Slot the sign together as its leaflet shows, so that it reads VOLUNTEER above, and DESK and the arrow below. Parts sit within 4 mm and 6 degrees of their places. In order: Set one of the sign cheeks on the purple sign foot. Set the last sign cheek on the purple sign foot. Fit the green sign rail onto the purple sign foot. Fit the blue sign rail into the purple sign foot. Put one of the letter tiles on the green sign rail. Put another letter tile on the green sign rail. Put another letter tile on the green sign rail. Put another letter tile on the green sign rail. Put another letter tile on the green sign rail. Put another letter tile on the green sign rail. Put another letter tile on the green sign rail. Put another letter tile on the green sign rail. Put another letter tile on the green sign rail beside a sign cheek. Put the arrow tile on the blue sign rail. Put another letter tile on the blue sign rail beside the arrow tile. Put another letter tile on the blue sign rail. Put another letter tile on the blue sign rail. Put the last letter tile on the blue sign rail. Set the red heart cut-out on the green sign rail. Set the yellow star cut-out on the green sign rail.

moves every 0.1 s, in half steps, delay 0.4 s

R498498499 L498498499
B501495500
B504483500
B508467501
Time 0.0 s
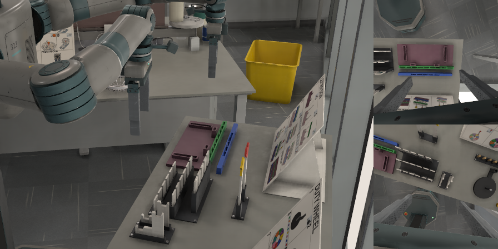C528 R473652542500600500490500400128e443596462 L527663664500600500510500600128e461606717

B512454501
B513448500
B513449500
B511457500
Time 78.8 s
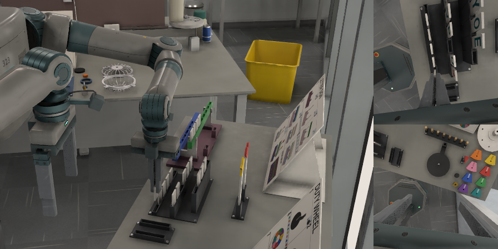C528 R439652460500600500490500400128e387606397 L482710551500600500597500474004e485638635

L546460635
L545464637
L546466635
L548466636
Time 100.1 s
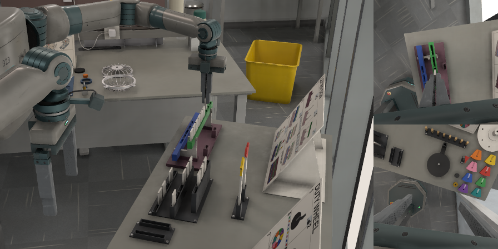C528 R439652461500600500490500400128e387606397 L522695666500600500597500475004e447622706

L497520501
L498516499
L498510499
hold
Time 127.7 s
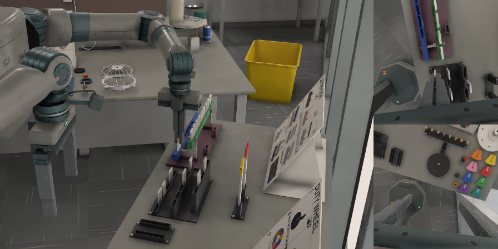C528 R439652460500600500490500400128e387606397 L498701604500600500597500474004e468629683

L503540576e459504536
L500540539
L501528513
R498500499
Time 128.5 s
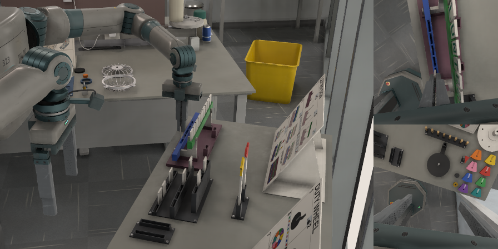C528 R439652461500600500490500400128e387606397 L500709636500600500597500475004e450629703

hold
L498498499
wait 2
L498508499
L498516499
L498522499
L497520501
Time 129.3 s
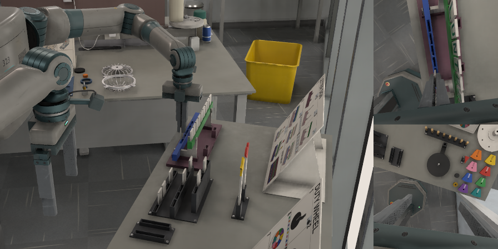C528 R439652460500600500490500400128e387606397 L500709636500600500597500475004e450629703

L497520501501500498500
L499520502
L500520500
L500516500
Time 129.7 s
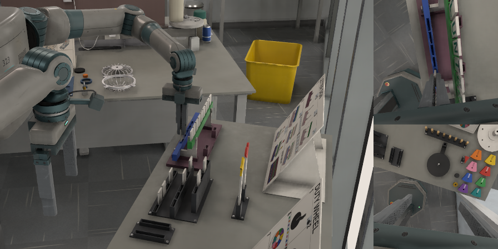C528 R439652460500600500490500400128e387606397 L500712635500600500597500475004e450630703

L498510499
hold
L497502501
hold
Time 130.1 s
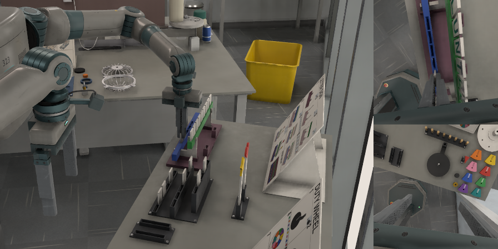C528 R439652460500600500490500400128e387606397 L500715635500600500597500475004e450631702

hold
L497500501502500501517
hold
hold
hold
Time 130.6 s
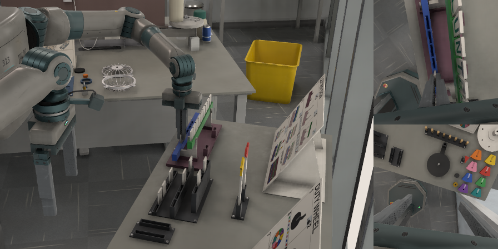C528 R439652460500600500490500400128e387606397 L500716635501600500597499475004e450632702

L497488501
L497472501
L497442497
L498408490
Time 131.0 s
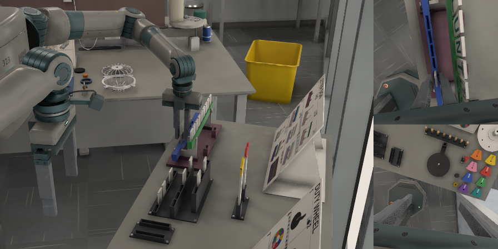C528 R439652460500600500490500400128e387606397 L500716635500600501597500475021e450632702

L492400465
L485422427e542474466
L477462391499502502500e561494442
L474496368e576512420
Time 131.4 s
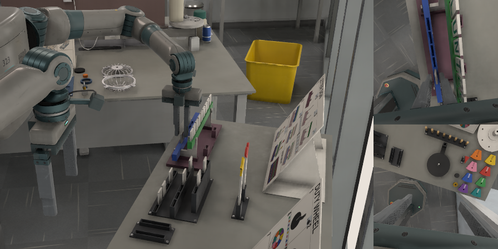C528 R439652461500600500490500400128e387606397 L500711635500600501597500475021e450631702

L472518358e579524408
L469528354e579530399
L470536359498500499500e572534394
L471546366
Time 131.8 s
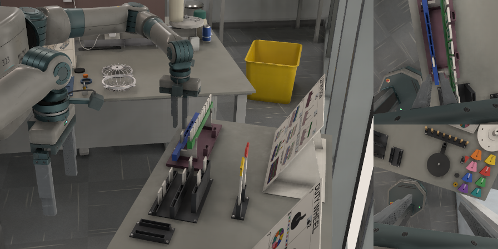C528 R439652460500600500490500400128e387606397 L498700624501600501597500474021e455626699

L476564388
L483586422
L489596457
L493588481
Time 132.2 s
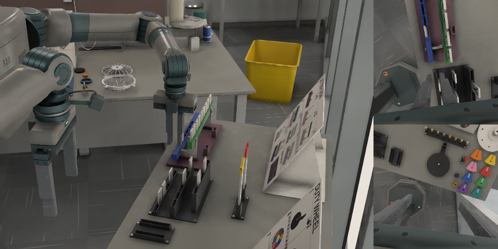C528 R439652460500600500490500400128e387606397 L494705601500600501597500474021e467630684

L495564496
L498536499
hold
hold
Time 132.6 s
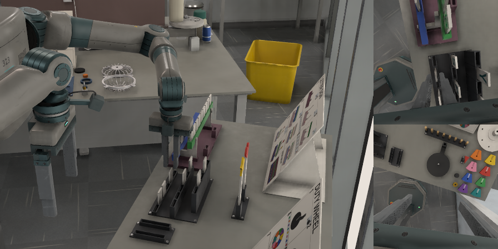C528 R439652460500600500490500400128e387606397 L492718588500600501597500474021e473639671

hold
hold
L498498504500500500479
hold
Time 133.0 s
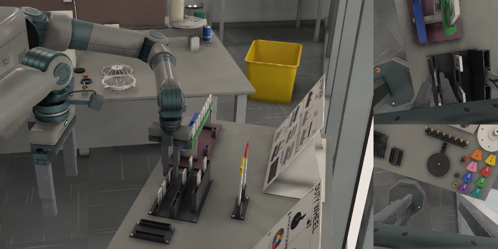C528 R439652460500600500490500400128e387606397 L492724588500600500597500474021e472644670

hold
hold
L497496501
L497480501
L499458502
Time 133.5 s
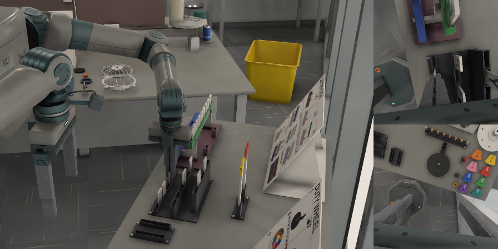C528 R439652460500600500490500400128e387606397 L492724588500600500597500474004e472644670

L500422504
L501392512
L506384540
L513392574e480426563
L518418609e458438588
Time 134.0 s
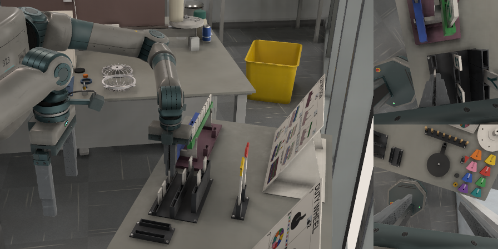C528 R439652460500600500490500400128e387606397 L491722588500600500597500474004e473643670

L524440632
L525456643
L527464648
L527464648
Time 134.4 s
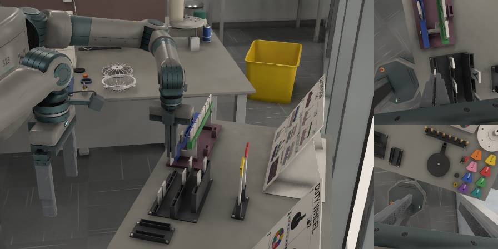C528 R439652460500600500490500400128e387606397 L493706592501600500597499474004e472633675

L528468647
L526482641
L524504632
L516544600e455506537
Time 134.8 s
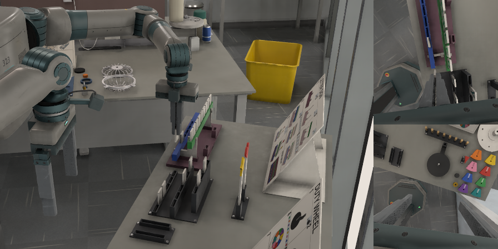C528 R439652460500600500490500400128e387606397 L497697614500600500597500474004e462626691

L509576561e474518519
L505586528
L501576512
L498548504
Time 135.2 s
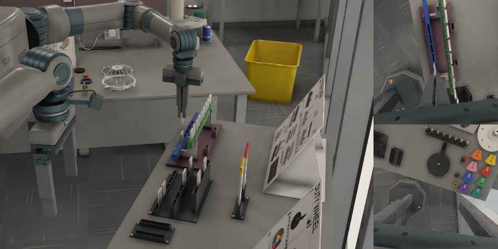C528 R439652460500600500490500400128e387606397 L501694636500600500597500474004e449624704

hold
hold
hold
hold
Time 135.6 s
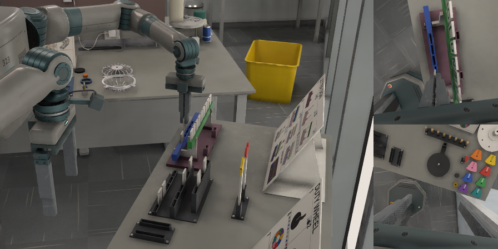C528 R439652461500600500490500400128e387606397 L503706644500600500597500474004e446627706

hold
L500508500
L500516500
L498522499
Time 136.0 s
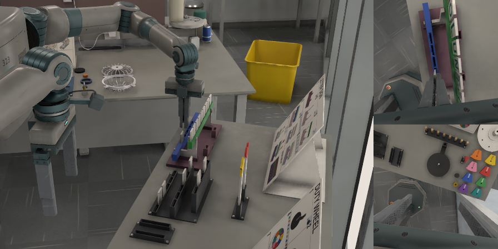C528 R439652460500600500490500400128e387606397 L502709644500600500597500474004e446628706

L498520499
L498520499
L498520499
L497520501
L497516501
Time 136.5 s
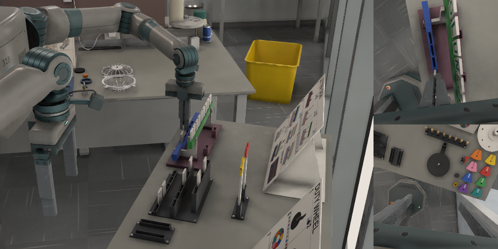C528 R439652460500600500490500400128e387606397 L503712644500600500597500474004e446629706

L497510501
hold
hold
L500500500502498501517
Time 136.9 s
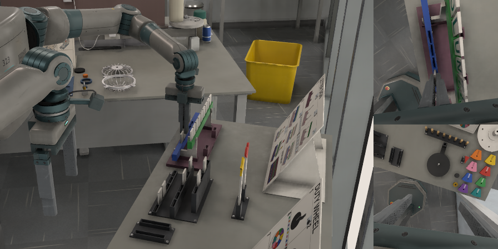C528 R439652460500600500490500400128e387606397 L502715644500600500597500474004e446630705

hold
hold
L497498501500500500500
L497496501
L497484501
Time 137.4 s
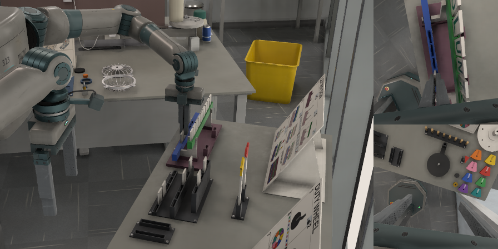C528 R439652460500600500490500400128e387606397 L502716644500600500597500474006e446631705

L497466501
L497434501
L498404499
L500380491
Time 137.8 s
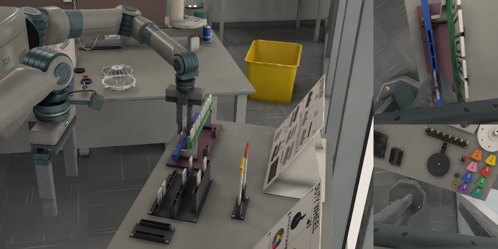C528 R439652460500600500490500400128e387606397 L503716644500600501597500475021e447631705

L501376478e516450494
L503402444
L506438408
L509476379
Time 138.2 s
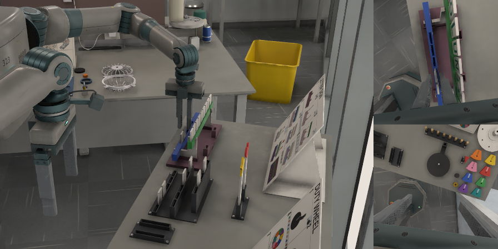C528 R439652461500600500490500400128e387606397 L503708644500600501597500475021e446628706

L512498367
L512510363
L510516362498500499500
L510520362e578514395
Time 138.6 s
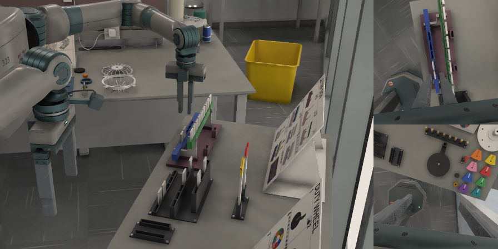C528 R439652461500600500490500400128e387606397 L503692637500600501597500474021e450622703

L508528367
L508548390
L505572417
L503592451
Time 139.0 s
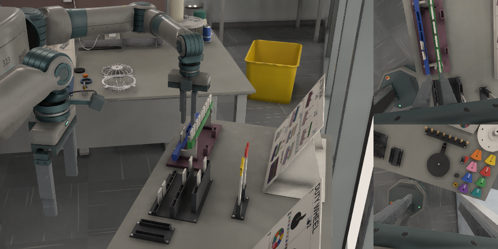C528 R439652460500600500490500400128e387606397 L506692616500600501597501475021e464624689

L500602476
L499590493
L498570499
L499542502
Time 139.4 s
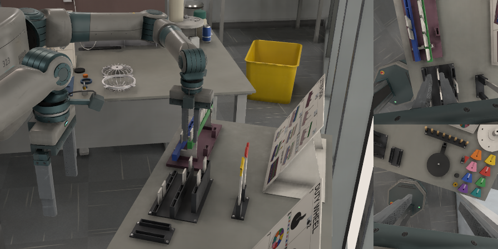C528 R439652460500600500490500400128e387606397 L507699597500600501597500475021e473628675

hold
hold
hold
hold
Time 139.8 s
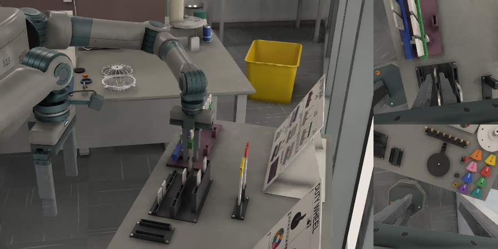C528 R439652460500600500490500400128e387606397 L508714594500600501597500474021e474636671

hold
hold
hold
L498498504
hold
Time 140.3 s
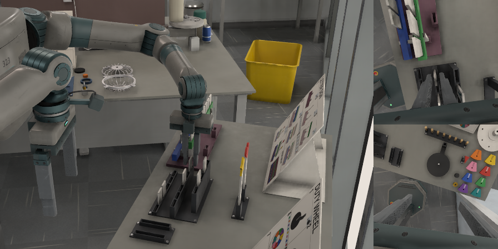C528 R439652460500600500490500400128e387606397 L508717594500600500597500474021e474638671

hold
hold
L497498501500500500479
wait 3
L499496502
L499486502
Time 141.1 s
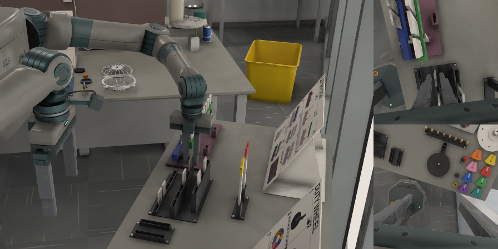C528 R439652460500600500490500400128e387606397 L508717594500600500597500474015e473638671

L499466502
L499434502
L497402501e506448505
L498376504e508432506
L498364510e507424510
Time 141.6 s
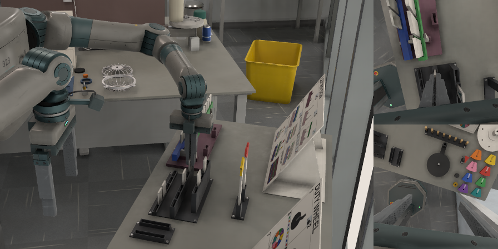C528 R439652460500600500490500400128e387606397 L508716594500600500597500474004e474637671

L496376538
L495398570
L494434605
L492468628
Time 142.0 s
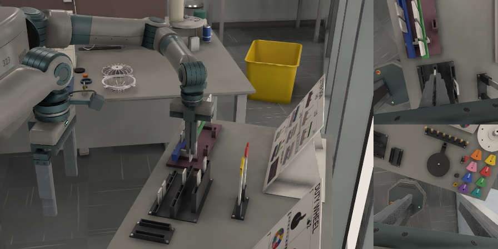C528 R439652460500600500490500400128e387606397 L508703594500600500597500475004e474631672

L491490641
L491500645
L491504645e419492591
L491506645
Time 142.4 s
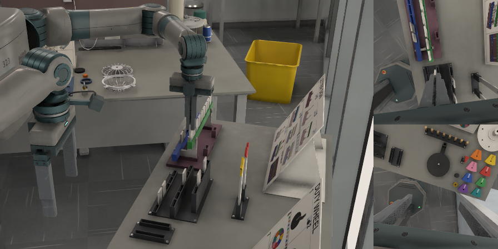C528 R439652460500600501490500400128e387606397 L507686602501600500597500474004e471621680

L491508645
L491518641
L493542618
L495568588
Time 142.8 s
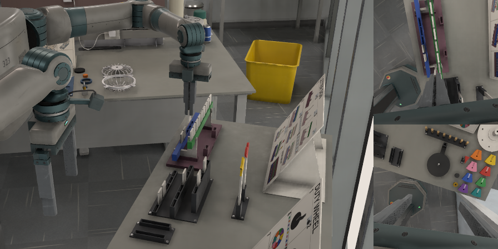C528 R439652460500600500490500400128e387606397 L506685624500600500597500474004e459621695

L497592551
L497602525
L498592510
L498572504
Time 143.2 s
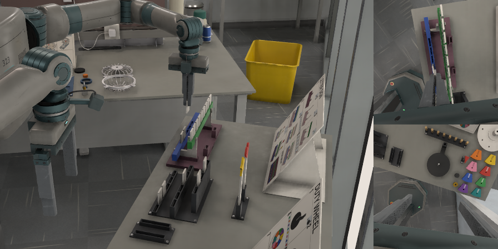C528 R439652461500600500490500400128e387606397 L505688646500600500597500474004e446620707

L497544501
hold
hold
hold
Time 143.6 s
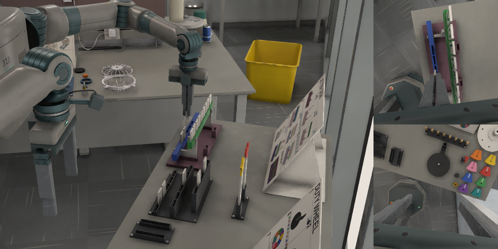C528 R439652461500600500490500400128e387606397 L505703653499600500597501474004e442626709

hold
hold
hold
L498498499
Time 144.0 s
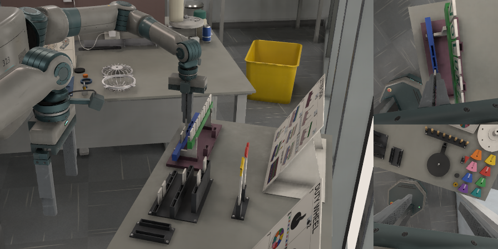C528 R439652461500600500490500400128e387606397 L505709653500600500597500474004e442628709

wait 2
L498506499e506496496
L498516499
L498520499
L498520499
L498520499
L498520499
L498518499
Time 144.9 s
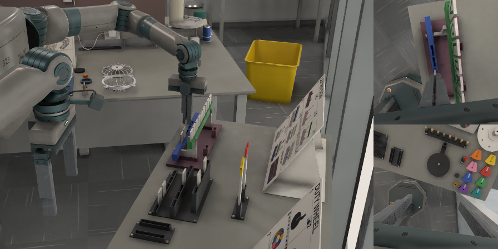C528 R439652460500600500490500400128e387606397 L505710653500600500597500474004e442628709

L498516499
hold
hold
hold
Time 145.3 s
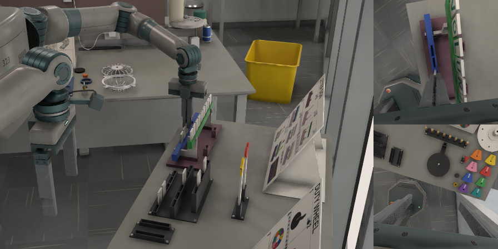C528 R439652461500600500490500400128e387606397 L505714653500600500597500474004e443629708

hold
hold
L497500501500500500517
hold
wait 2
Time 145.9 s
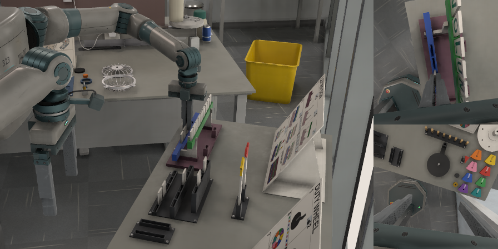C528 R439652460500600500490500400128e387606397 L505716653500600500597500474004e443630708

L500490500
L500474500
L500446500
L498412499
L500392485
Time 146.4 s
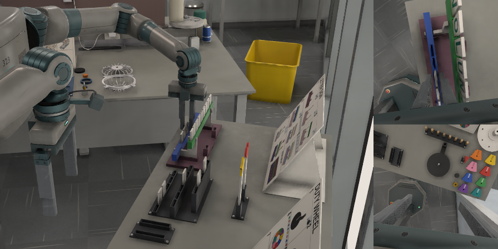C528 R439652461500600500490500400128e387606397 L505716653500600500597500474021e443630708

L501388459
L503410425
L507444393e568484447
L510474371
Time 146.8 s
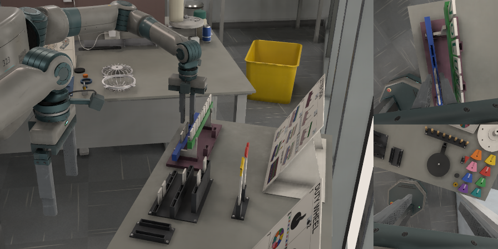C528 R439652461500600500490500400128e387606397 L505707652500600500597500474021e442628709

L511492360
L510500357
L510502357
L510502357e585508396
